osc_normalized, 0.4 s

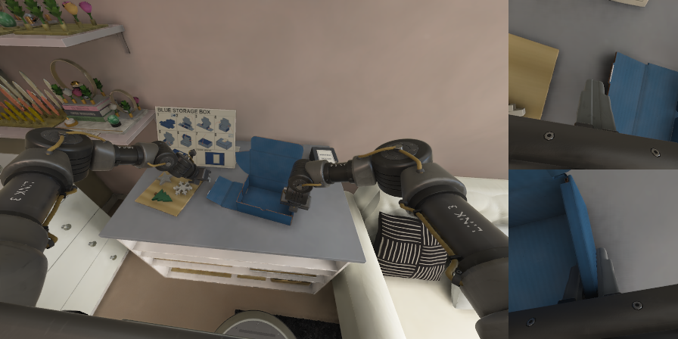R 587 -114 22, 38 -9 -92, -20 -98 1, 10. L 664 290 54, 45 -24 -86, -18 -97 17, 0. Base. Head 6 45. Camera 125 9 694, 70 8 -71, 11 -99 0

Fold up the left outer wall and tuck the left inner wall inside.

[0.000, 0.000, 0.000, 0.000, 0.000, 0.000, 0.85, -0.003, -0.008, -0.084, -0.050, 0.002, 0.000, 0.99, 0.000, 0.000, 0.000, 0.000, 0.000]
